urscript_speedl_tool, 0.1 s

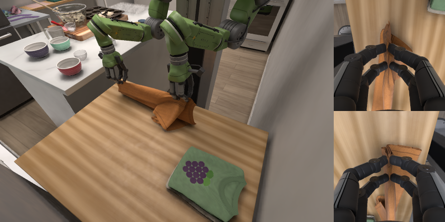R -247 486 684, 13 99 -9, 55 0 84, 0, tips 19 -8 144, 18 7 143, -18 8 144, -18 -8 144. L 55 429 486, 13 99 -9, -55 0 -83, 0, tips 18 4 147, 18 -11 147, -18 -8 147, -18 7 147. Base. Camera 578, -1 72 69, 100 2 0

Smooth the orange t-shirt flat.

speedl(in_tool([0.012, 0.014, -0.013, 0.01, -0.15, -0.14]), a=5) # right
rq_move(255) # right
set_thumb([0.000, 0.000, 0.000]) # right
set_index([0.000, 0.000, 0.000]) # right
set_middle([0.000, 0.000, 0.000]) # right
set_ring([0.000, 0.000, 0.000]) # right
speedl(in_tool([-0.006, -0.069, -0.073, 0.03, 0.17, -0.14]), a=5) # left
rq_move(255) # left
set_thumb([0.000, 0.000, 0.000]) # left
set_index([0.000, 0.000, 0.000]) # left
set_middle([0.000, 0.000, 0.000]) # left
set_ring([0.000, 0.000, 0.000]) # left
set_base([0.000, 0.000, 0.00])
